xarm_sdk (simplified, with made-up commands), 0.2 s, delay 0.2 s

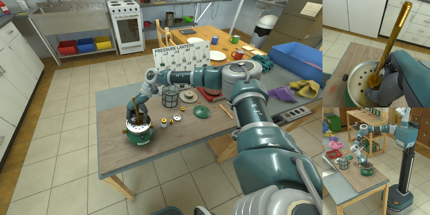R 506 -49 120, -40 7 -91, 15 99 1, 28, tips 17 16 124, 16 75 125, 7 44 67, -10 42 59, -22 40 53. Base. Head -20 48. Camera 127 -31 623, 63 -23 -74, -34 -94 0
arm.set_servo_cartesian([505.7, -48.8, 120.0, 179.7, -24.2, 171.5])
arm.set_gripper_position(245)
arm.move_thumb(17.1, 16.5, 124.0)
arm.move_index(15.9, 74.9, 124.9)
arm.move_middle(6.7, 43.5, 67.1)
arm.move_ring(-10.1, 42.4, 58.7)
arm.move_little(-21.8, 40.1, 52.7)
base.move(0.0, 0.0, 0.0)
head.move(-19.9, 47.9)

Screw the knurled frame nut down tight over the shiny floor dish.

arm.set_servo_cartesian([504.3, -46.5, 123.0, 180.1, -24.5, 221.9])
arm.set_gripper_position(301)
arm.move_thumb(15.2, 13.2, 124.5)
arm.move_index(14.8, 79.5, 124.8)
arm.move_middle(5.7, 43.6, 73.9)
arm.move_ring(-10.1, 40.3, 64.1)
arm.move_little(-21.5, 39.7, 57.6)
base.move(0.2, -0.1, 0.0)
